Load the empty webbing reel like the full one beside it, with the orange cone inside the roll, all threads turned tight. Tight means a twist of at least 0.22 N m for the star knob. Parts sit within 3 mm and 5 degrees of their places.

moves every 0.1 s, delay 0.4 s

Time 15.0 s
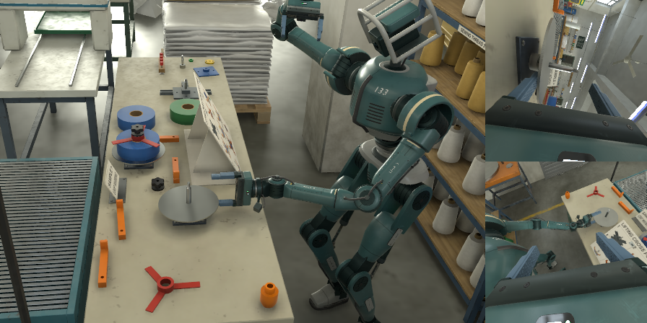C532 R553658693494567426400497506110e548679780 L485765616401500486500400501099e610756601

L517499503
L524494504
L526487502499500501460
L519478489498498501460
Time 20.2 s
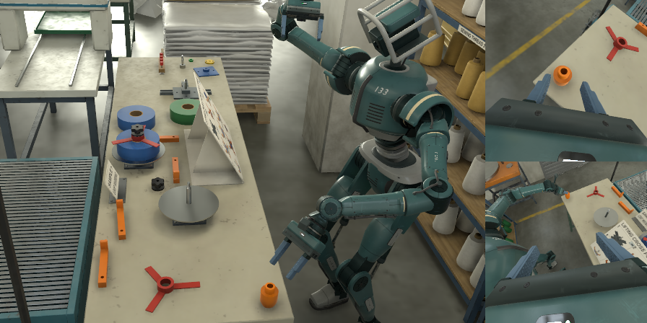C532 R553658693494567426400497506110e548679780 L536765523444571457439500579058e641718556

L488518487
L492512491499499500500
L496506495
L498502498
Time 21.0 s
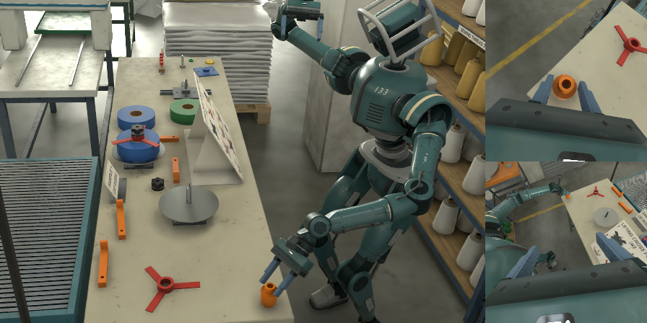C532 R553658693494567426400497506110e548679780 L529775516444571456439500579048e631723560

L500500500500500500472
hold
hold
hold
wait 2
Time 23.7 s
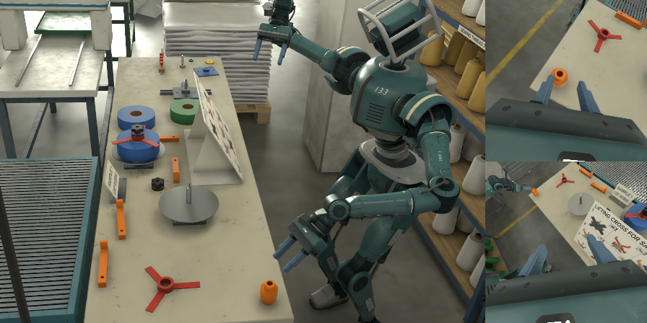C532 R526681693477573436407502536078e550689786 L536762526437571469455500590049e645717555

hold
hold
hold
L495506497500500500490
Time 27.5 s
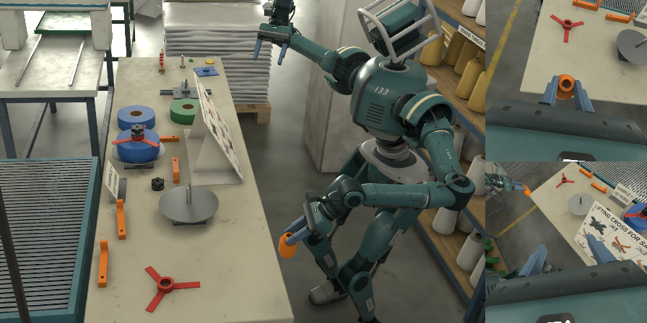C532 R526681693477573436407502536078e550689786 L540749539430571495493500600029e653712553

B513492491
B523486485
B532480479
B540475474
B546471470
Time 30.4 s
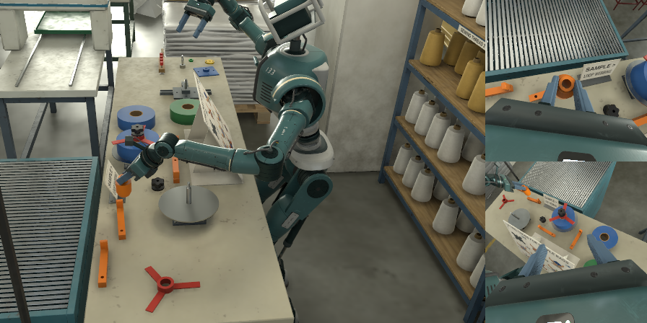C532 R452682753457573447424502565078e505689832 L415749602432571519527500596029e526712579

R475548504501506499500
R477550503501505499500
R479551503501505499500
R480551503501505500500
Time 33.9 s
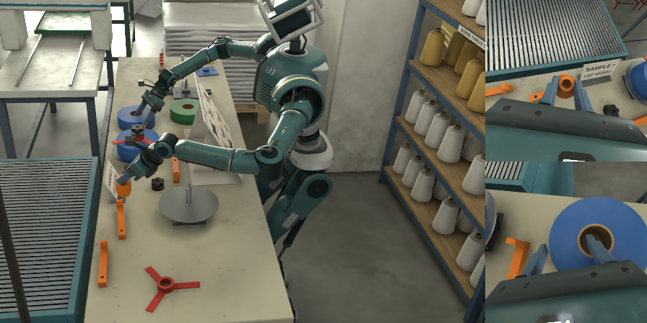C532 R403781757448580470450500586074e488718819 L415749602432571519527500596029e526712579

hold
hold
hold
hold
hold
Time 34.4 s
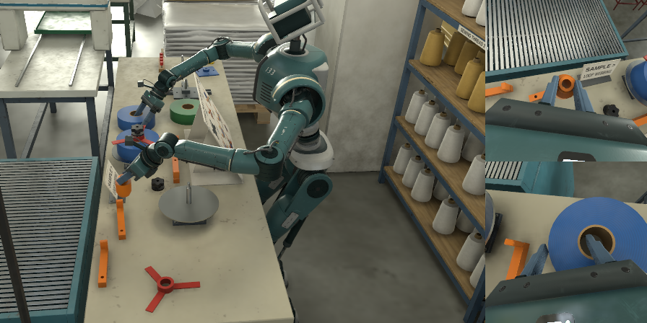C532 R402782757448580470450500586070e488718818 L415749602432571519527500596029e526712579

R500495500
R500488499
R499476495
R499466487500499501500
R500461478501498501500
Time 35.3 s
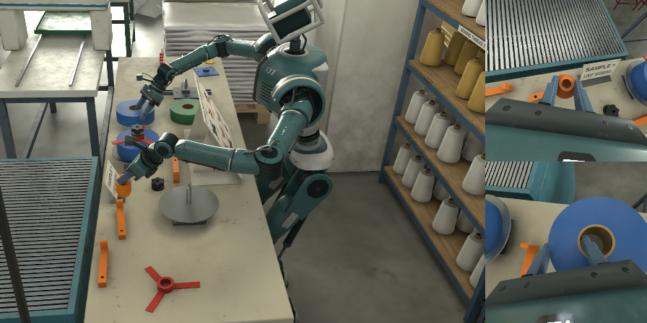C532 R402771753448580469449501586060e487716818 L415749602433571519527500596029e526712579

R501463462501496501500
R500463462500496501500
R500463462500496501500
R500464461500496501500
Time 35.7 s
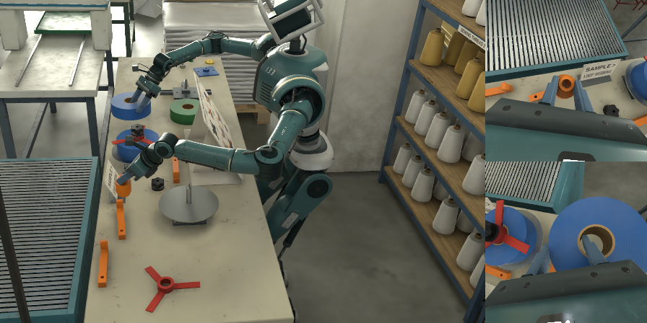C532 R401756737450580467445501583060e480711812 L415749602433571519527500596029e526712579

R500464460500496501500
R500466459500496501500
R500470457500496501500
R500474456501496501500
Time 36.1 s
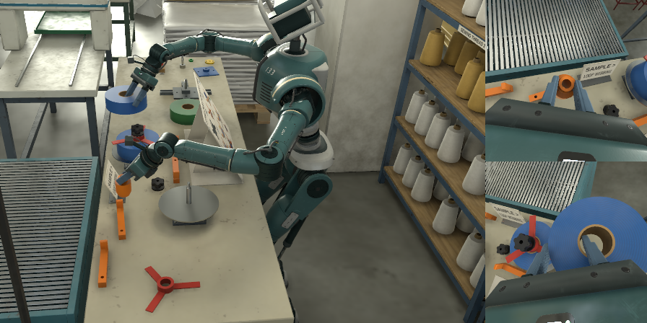C532 R400740721452580464440500580060e472705802 L415749602433571519527500596029e526712579

R500479454501496501500
R501487456500496501500
R501496461500497501500
R500501471500497501500
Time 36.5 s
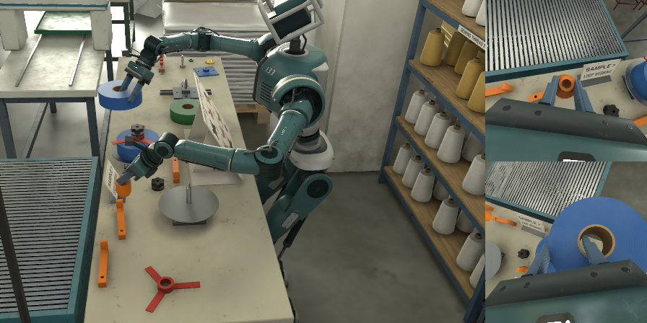C532 R399727702454580461435501576060e466699787 L415749602433571519527500596029e526712579

R500503480
R500503490
hold
R500499500
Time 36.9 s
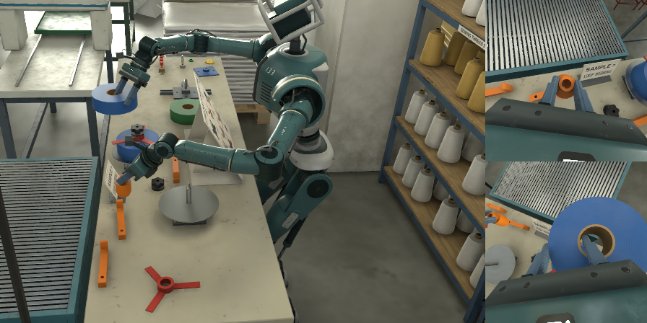C532 R399723684457580459431500573060e463695770 L415750602433571519527500596029e526712579

hold
hold
hold
hold
B498503500
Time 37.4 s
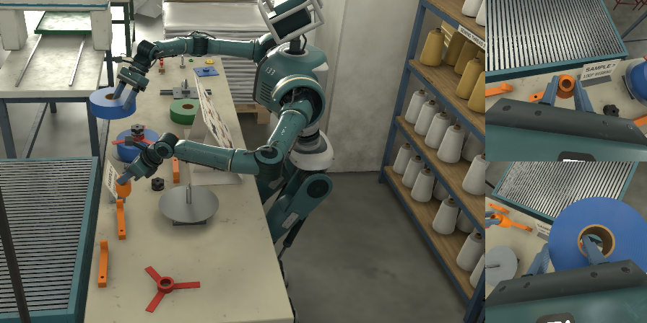C532 R399725680457580458431500572060e463696765 L415749602433571519527500596029e526712579

B494507500
B490512501
B487517501
B484521501
B481525501
B478529501
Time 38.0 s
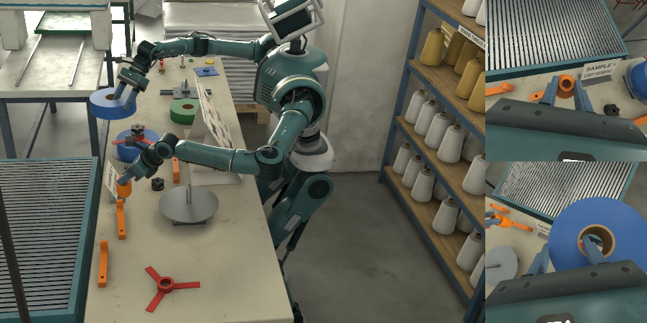C532 R399725680457580458431501572060e464696764 L415750602433572519527500596029e527713577

B476532501
B474534501
B472536502
B471537502
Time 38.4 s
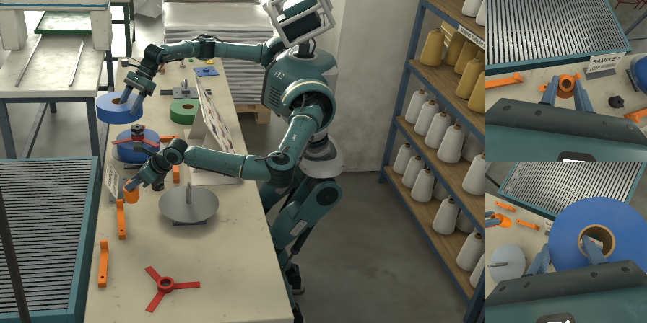C532 R407725671457580458430500572060e471696756 L424750593433571518526500596029e535712570

B472538502
B472537501
B472536501
B473535502
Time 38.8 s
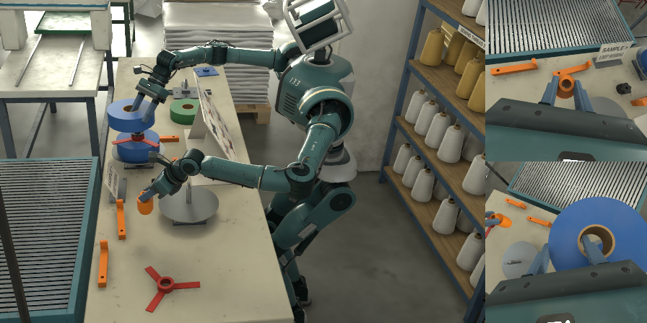C532 R420725657457580458430500571060e484696742 L437750579432571518526500597029e549712556

B475533502
B478530501
B480526501
B483522501
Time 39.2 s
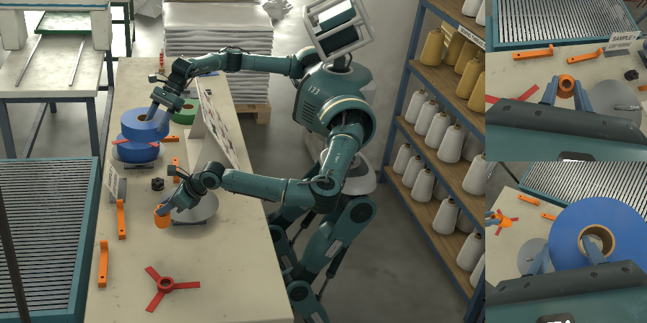C532 R435725642457580457430500571060e498696728 L452750564432571518526500597029e563712542

B486518501
B490513500
B494508500
B497504500
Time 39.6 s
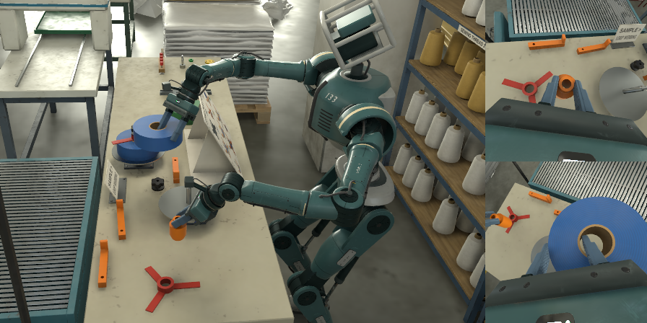C532 R445724631457580457429500571060e509696715 L462750553432571518525500597029e575712530

hold
hold
R506503496
R512508490
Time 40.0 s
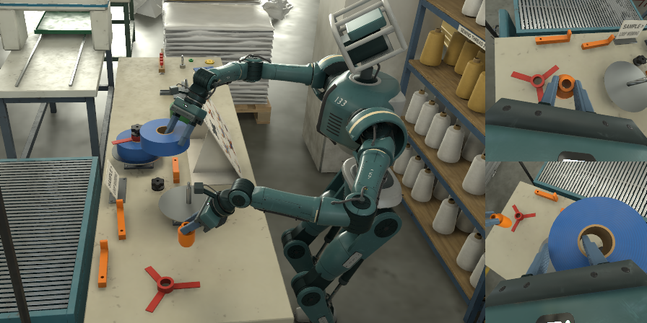C532 R452724624457580457429500571060e514696710 L469750546432571518525500597029e581712525

R522516482
R529522476
R533526472
R533526472
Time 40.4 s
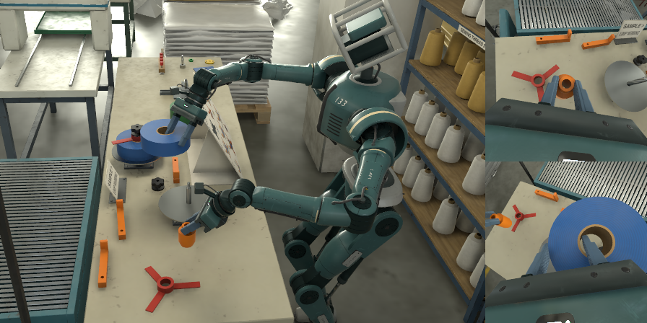C532 R453725623457580457429500571060e515696710 L469750546432571517525500597029e581712524

R531524475
R525519479
R517513486500499500500
R511507492
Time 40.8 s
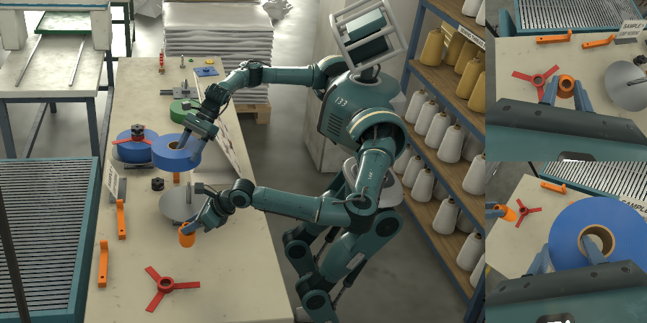C532 R463734613457580457429500571060e515700706 L470750546432571517525500597029e581712524

R506503497
R504501498
hold
hold
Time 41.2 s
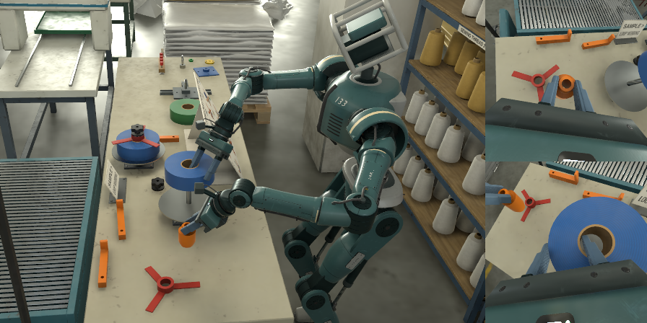C532 R474743603457580457429500571060e515704700 L470750546432571518525500597029e581712524

R500499500
hold
hold
hold
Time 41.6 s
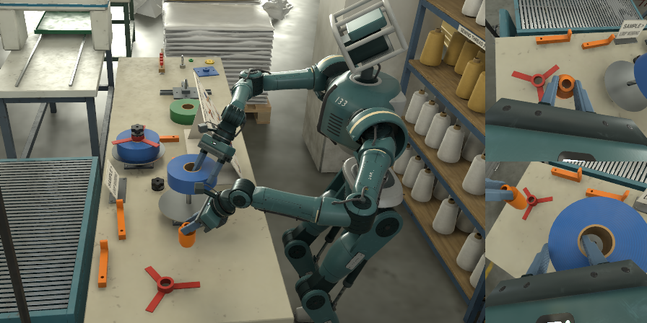C532 R475745602458580457429500570060e515704699 L470750546432571518525500597029e581712524

R497503501500500501500
R494510502499500501500
R494520502
R497526502
R499530501500501501500
R499530501
R500527501
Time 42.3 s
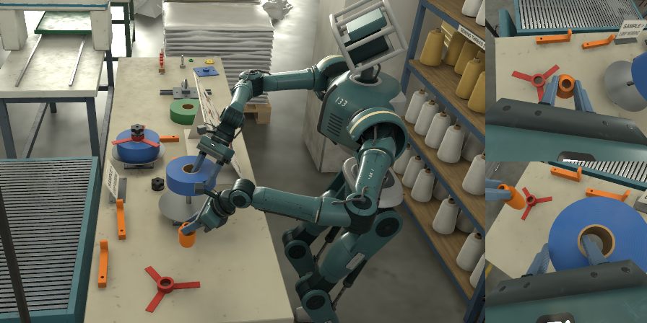C532 R474747602458579456429501570060e515706699 L470749546432571518525500597029e581712524

R500523501
R500516500
R501510500
R501504500
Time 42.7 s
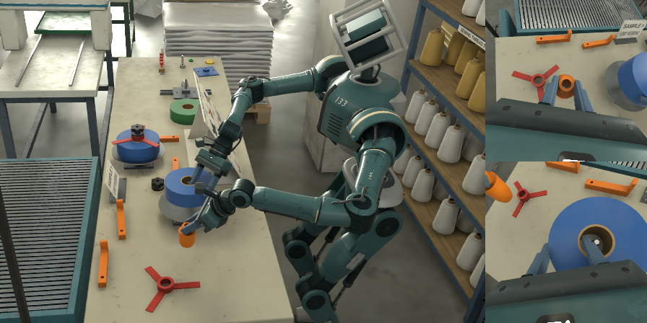C532 R473760603457579456429501571060e516713699 L470750546432571517525500597029e581712524

hold
hold
R500500501499500499510
R500500501499500500506
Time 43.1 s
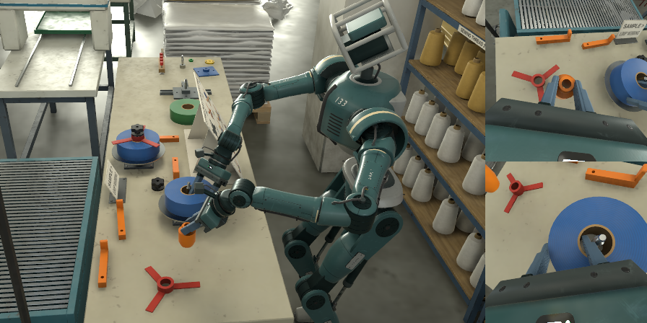C532 R473768603457579456429501571060e517717699 L470750546432571517525500597029e581712524

R500500500500500500500
R498502501
hold
hold
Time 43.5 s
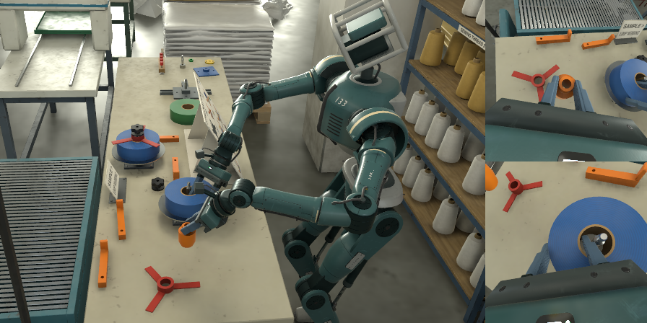C532 R473768603457579456429501571061e517717699 L470749546432571518525500597029e581712524

R500501501 L500500501
R503495504 L501498507
R506488508 L502497515
R510479511 L504494527
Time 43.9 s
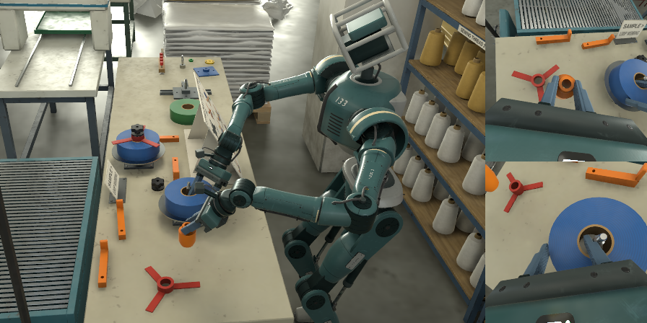C532 R473768603457579456429501571066e517717699 L470749546432571517525500597029e581712524

R511472512 L505492538
R511464511 L506490545
R512460512e496477515 L506490549
R519462518e497478520 L507490550
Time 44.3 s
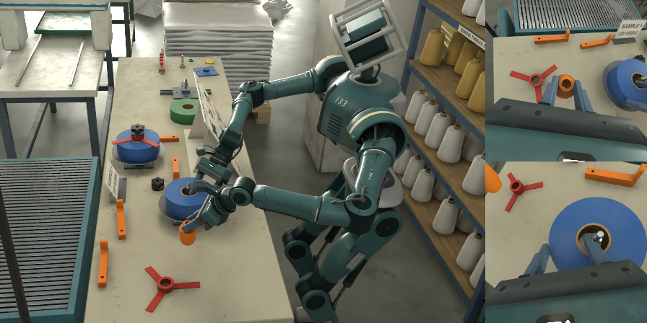C532 R474766605457579456429501571066e517716701 L470749549432571517525500597029e581712524

R528467525e498482527 L507490550500501500500
R533470529e499482529 L507490550
R534471530e501484527 L506491549e477503511
R534470530501500500500e502485526 L506489548
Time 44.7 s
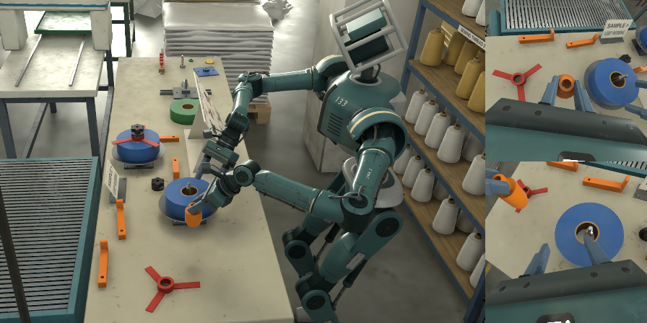C532 R479751609457579456429501571066e515709708 L473745567432571517525500597029e578712526

R535471530e503484525 L507490546
R534473529e504483522 L506492540
R533473528e505482521 L504494533
R529475525 L503495523501501499500
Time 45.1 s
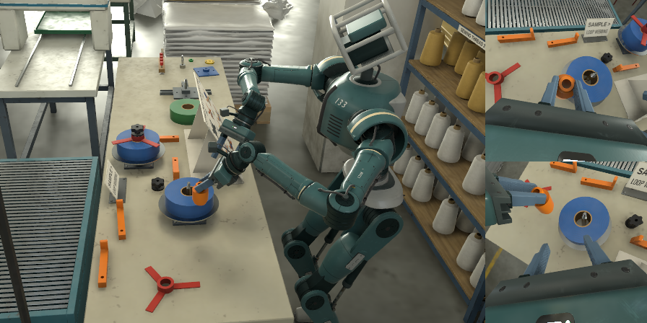C532 R493738620457579456429501571066e515701719 L476741588432571517525501597029e570714530

R524480521 L502497513
R517486515 L500498506
R511491509 L500499503
R506496504 L500500501
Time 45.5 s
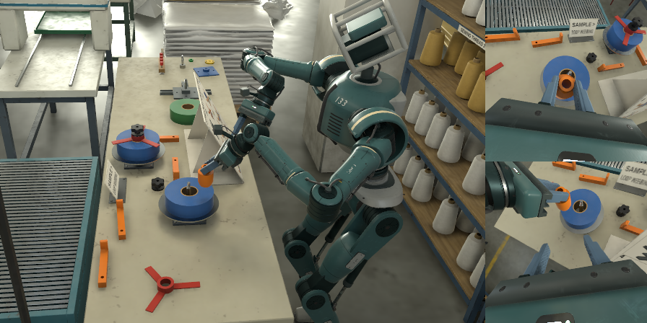C532 R507725632457579456429501571066e517694729 L479737606432571517525501597029e560713536

R502499501 L500500501
hold
hold
R500500500
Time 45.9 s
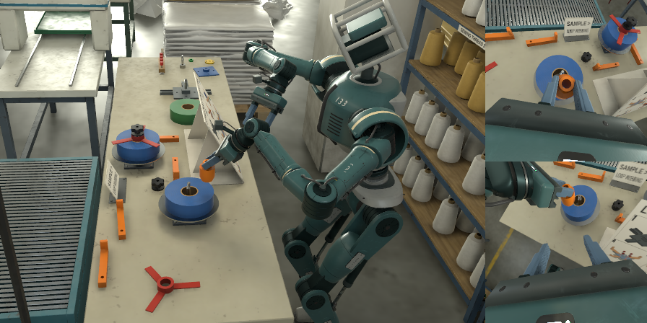C532 R516718639457579456429501571066e519690734 L480736610433572518526500597029e558713538

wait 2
L493500500
L485501501
L477503503500500501500
L473504503
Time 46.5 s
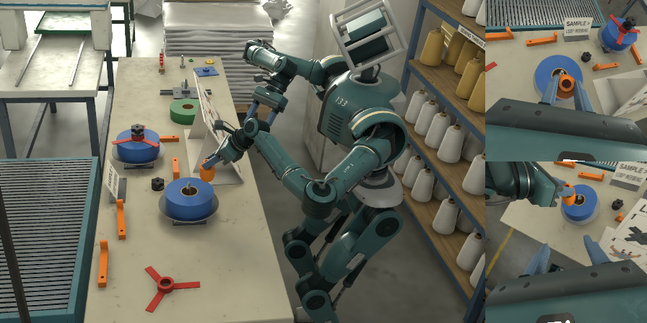C532 R516718639457579456429501571066e519689734 L480737610433572519526500597029e558713538

L474505503
L479505502
L488507501
L496509500
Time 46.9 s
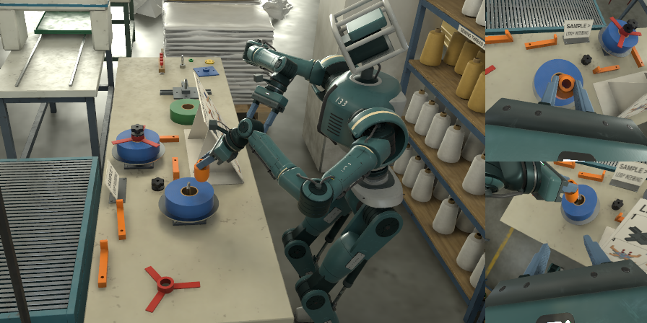C532 R516718639457579456429501571066e519689734 L474737611432571518526500597029e555714541

L500511500
L500511500
L500513500
L500515499
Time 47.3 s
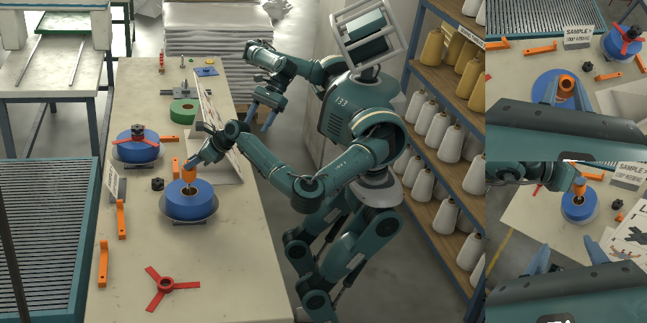C532 R516718639457579456429501571066e519689734 L465740612432571518526500596029e551715546

L500516499
L500517500
L500520499500499500500
L500519499
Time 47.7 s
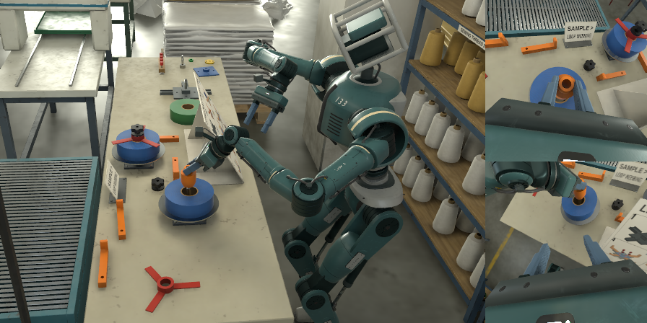C532 R516718639457579456429501571066e519689734 L465744612432571518526500597029e551717546

L500521499
L500523499e502506501
L500519499
L500512499
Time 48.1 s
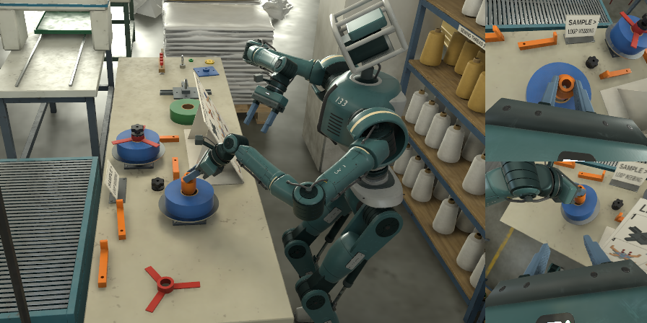C532 R516718639457579456429501571066e519689734 L465751612432571519526500596029e553721546

L500507499
hold
hold
L499500499500500500514
